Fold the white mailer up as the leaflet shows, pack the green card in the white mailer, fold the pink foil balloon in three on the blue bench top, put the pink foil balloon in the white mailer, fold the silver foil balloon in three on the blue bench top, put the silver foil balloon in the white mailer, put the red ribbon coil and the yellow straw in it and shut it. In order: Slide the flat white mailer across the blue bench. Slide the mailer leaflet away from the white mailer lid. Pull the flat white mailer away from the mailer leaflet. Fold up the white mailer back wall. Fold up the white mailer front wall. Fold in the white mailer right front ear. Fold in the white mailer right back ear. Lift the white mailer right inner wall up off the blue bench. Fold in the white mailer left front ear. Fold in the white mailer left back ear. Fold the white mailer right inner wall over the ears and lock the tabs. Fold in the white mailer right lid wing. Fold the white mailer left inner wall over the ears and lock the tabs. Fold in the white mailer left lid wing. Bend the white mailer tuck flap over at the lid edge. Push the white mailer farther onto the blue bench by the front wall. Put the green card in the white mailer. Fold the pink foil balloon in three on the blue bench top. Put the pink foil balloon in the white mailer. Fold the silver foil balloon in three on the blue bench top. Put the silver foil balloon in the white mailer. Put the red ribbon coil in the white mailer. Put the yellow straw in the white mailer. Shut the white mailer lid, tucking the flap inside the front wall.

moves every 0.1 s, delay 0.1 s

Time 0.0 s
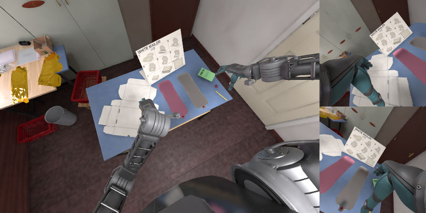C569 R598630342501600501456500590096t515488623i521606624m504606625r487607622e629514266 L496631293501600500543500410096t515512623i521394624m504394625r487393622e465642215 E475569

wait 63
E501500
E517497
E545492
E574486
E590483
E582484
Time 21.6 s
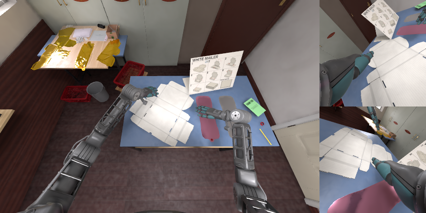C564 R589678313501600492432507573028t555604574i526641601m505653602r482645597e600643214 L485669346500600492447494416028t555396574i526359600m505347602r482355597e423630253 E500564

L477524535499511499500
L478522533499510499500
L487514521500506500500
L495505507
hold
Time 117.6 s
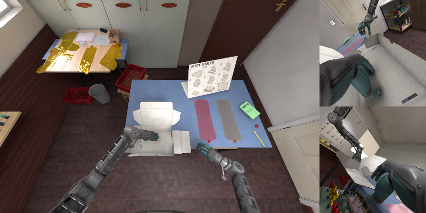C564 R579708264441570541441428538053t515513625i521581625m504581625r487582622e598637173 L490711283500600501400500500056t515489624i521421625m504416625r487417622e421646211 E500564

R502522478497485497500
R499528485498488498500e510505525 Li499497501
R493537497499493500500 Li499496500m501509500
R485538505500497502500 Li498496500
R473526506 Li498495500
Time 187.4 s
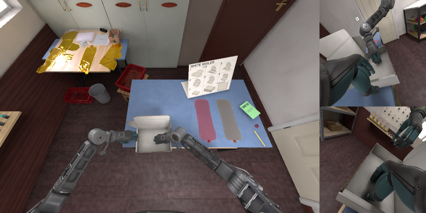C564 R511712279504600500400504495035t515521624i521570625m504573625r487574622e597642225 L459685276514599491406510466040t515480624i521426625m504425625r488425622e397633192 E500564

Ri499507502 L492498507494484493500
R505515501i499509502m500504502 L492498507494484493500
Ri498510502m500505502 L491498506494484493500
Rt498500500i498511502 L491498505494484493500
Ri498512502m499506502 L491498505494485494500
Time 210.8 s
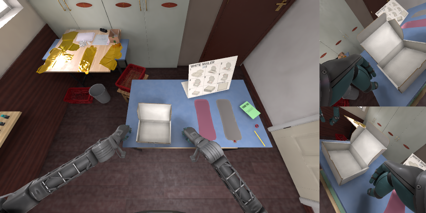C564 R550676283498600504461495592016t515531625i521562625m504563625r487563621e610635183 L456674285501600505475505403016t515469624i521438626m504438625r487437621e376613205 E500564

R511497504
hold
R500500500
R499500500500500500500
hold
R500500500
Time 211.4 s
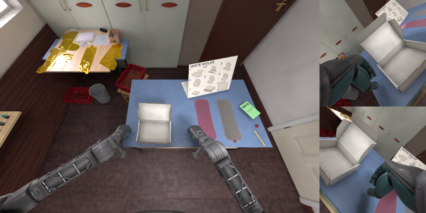C564 R556674285499600505474494596016t515531625i521563625m504562626r487563621e608635181 L456674285501600505475505403016t515469624i521438626m504438625r487437621e376613205 E500564

L499499501
L499499502
hold
hold
hold
R500503500 L500503500
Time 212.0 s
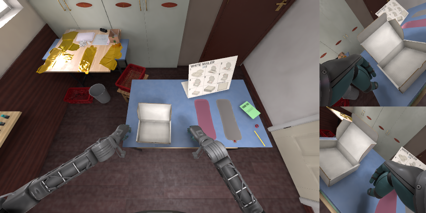C564 R556674285499600505474494596016t515531625i521563625m504562626r487563621e608635181 L456674285501600505475505403016t515469624i521438626m504438625r487437621e376612205 E500564

R500510500e499509500 L500510500e499507502
R500518500e499518500 L500518500e499516502
R500523500e499523500 L500522500e499521501
R500521500e500522500 L500521500e500521500
R500516500e501520501 L500517500e499519501
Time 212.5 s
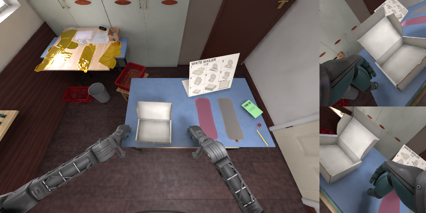C564 R556675285499600505474494596016t515531625i521563625m504562626r487563621e607634181 L456675285501600505475505403016t515469624i521438626m504438625r487437621e376611205 E500564

R500508500e501512501 L500508500
hold
hold
hold
hold
hold
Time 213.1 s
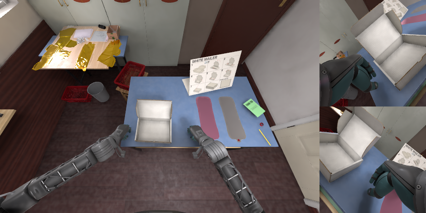C564 R556674285499600505474494596016t515531625i521563625m504562626r487563621e608635181 L456674285501600505475505403016t515469624i521438626m504438625r487437621e376612205 E500564

Le505508492
Le512517482
Le516521477
Le519522476
Le522523475
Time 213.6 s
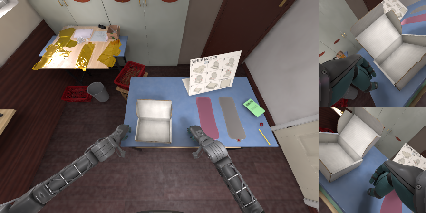C564 R556674285499600505474494596016t515531625i521563625m504562626r487563621e607635181 L456674285501600505475505403016t515469624i521438626m504438625r487437621e380617199 E500564

Le526523475
L500501499e529523475
Le531522476
Le534521477
Le537520478
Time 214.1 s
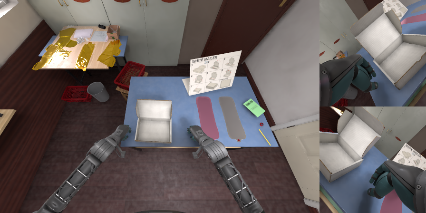C564 R556674285499600505474494596016t515531625i521563625m504562626r487563621e608635181 L456674285501600505475505403016t515469624i521438626m504438625r487437621e394629186 E500564

Le540519480
Le542517482
Le536512486
hold
hold
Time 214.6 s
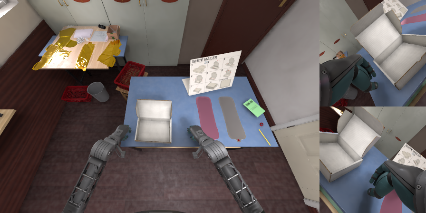C564 R556674285499600505474494596016t515531625i521563625m504562626r487563621e607636181 L456674285501600505475506403016t515469624i521438626m504438625r487437621e414639176 E500564

L499500500
hold
hold
B500499500
B500495500
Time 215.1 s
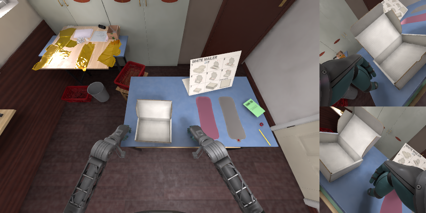C564 R556674285499600505474494596016t515531625i521563625m504562626r487563621e607635181 L456674285501600506475506403016t515469624i521438626m504438625r487437621e415639176 E500564

B500488500
B500481500
B500475500
B500470500
B500464500
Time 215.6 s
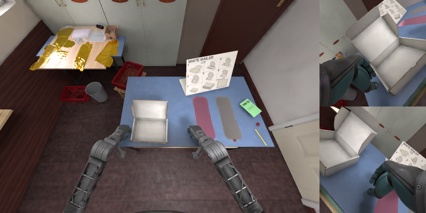C564 R556674285499600505474494596016t515531625i521563625m504562626r487563621e606635181 L456674285501600506475506403016t515469624i521438626m504438625r487437621e413639176 E500564

B500459500
B500454499
B500449499
B500444500
B500440500
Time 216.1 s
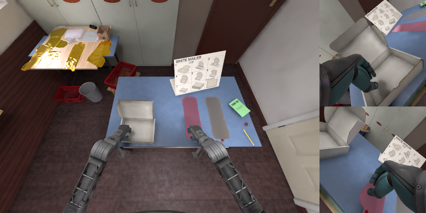C564 R555674285499600505474494596016t515531625i521563625m504562626r487563621e605635181 L456674285501600506475506403016t515469624i521438626m504438625r487437621e412639176 E500564

B500437500
B500434500
B500431500
B500429499
B500427499
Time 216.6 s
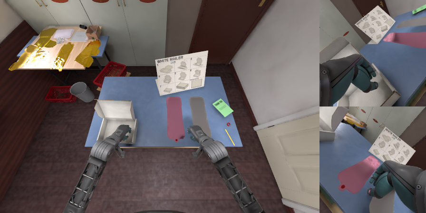C564 R556674285499600505474494596016t515531625i521563625m504562626r487563621e604635181 L456674285501600506475506403016t515469624i521438626m504438625r487437621e411639176 E500564

B500426500
B500426500
B500426500
B500426499
B500427499
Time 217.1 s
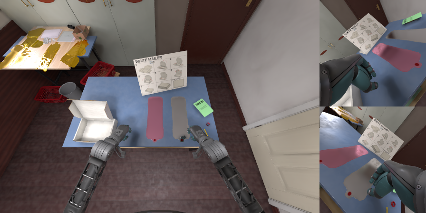C564 R556674285499600505474494596016t515531625i521563625m504562626r487563621e603635181 L456674285501600506475506403016t515469624i521438626m504438625r487437621e411639176 E500564

B500428500
B500431500
B500433500
B500436500
B500440500
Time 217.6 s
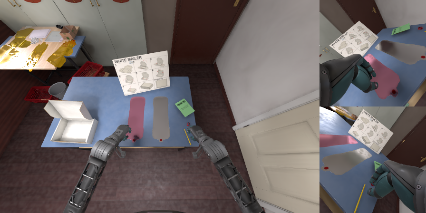C564 R556674285499600505474494596016t515531625i521563625m504562626r487563621e604635181 L456674285501600506475506403016t515469624i521438626m504438625r487437621e411639176 E500564

B500444499
B501448499
B501452500
B500458500
B500463500
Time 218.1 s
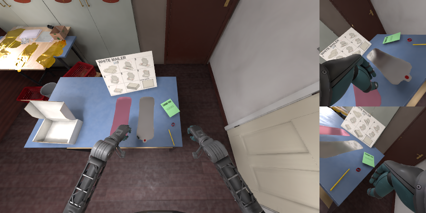C564 R556674286499600506474494596016t515531625i521563625m504562626r487563621e605635181 L456674285501600506475506403016t515469624i521438626m504438625r487437621e413639176 E500564

B500469500
B500475500
B500481500
B500486500
B500493500
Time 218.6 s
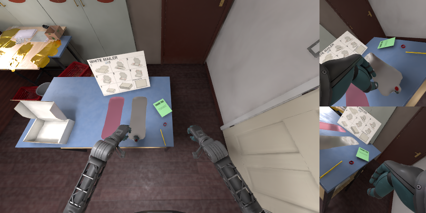C564 R556674285499600505474494596016t515531625i521563625m504562626r487563621e607635181 L456674285501600506475506403016t515469624i521438626m504438625r487437621e414639176 E500564

hold
hold
L512500517500508500500
L528500534500515500500
L534498544500518500500
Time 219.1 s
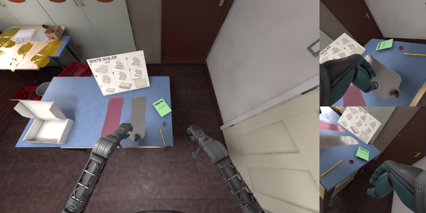C565 R556675285499600505474495596016t515531625i521563625m504562626r487563621e608635181 L459674290501600505468506406016t515469624i521438626m504438625r487437621e414640180 E500564

L533499542499518500500
L532500540500518500500
L532499541500519499500
L533499542500519499500e515499556
L532499542500518500500
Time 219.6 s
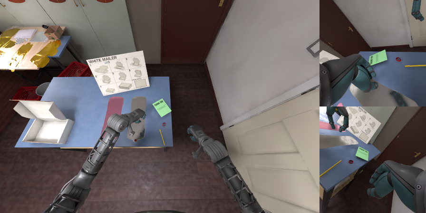C564 R556674285499600506474494596016t515531625i521563625m504562626r487563621e607635181 L477674312503600504438505422016t515469624i521438626m504438625r487437621e416644212 E500564

L532499540500517499500
L529500537501516498500
L521502528504513495500
L513505517506508492500
L505509506508504488500
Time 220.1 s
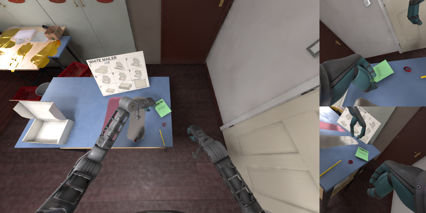C564 R556674286499600506474494596016t515531625i521563625m504562626r487563621e607636181 L491674331509599506418511443016t515469624i521438626m504438625r487437621e425640237 E500564

L500511500510501485500
L497512497511500484500
L497511497511500485500
L497511498510500485500
L497512499510500485500
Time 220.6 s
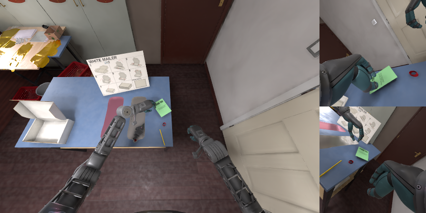C564 R556674285499600505474494596016t515531625i521563625m504562626r487563621e608635181 L492679332534591523424542450016t515469624i521438626m504438625r487437621e424643229 E500564

L498512499510500485500
L499511499510500485500
L499507499506500491500
L500502500502500497500
hold
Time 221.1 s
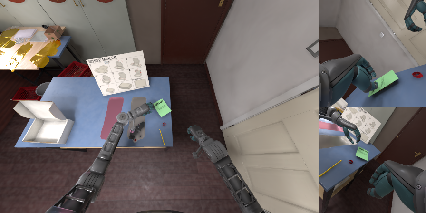C565 R556674285499600505474494596016t515531625i521563625m504562626r487563621e607635181 L492684332553577536436564457016t515469624i521438626m504438625r487437621e429646222 E500564

hold
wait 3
L501500500
hold
hold
hold
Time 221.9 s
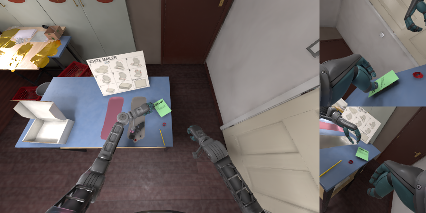C564 R556674285499600505474494596016t515531625i521563625m504562626r487563621e607635181 L493684332553577535436564457016t515469624i521438626m504438625r487437621e429646222 E500564

L502517503504501495500e510500507
L505533507507502490500e523499516
L509533508506501491500e527498521
L511522508503500495500
L511514508501500498500
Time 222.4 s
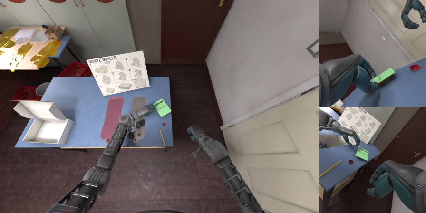C564 R556674285499600505474494596016t515531625i521563625m504562626r487563621e607635181 L495693334561568539442573463016t515469624i521438626m504438625r487437621e437646228 E500564

L511510508
L511505508
L512502507
L511500506
L510500506
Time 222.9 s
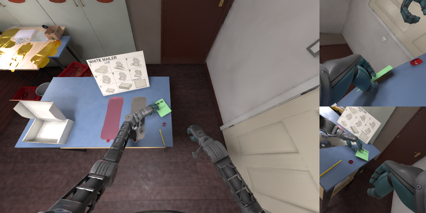C564 R556675285499600505474494596016t515531625i521563625m504562626r487563621e607635181 L501698338563567540444574464016t515469624i521438626m504438625r487437621e443644235 E500564

L506500504
L502500502
hold
hold
Lt500495500i500506500m500504500r500505500
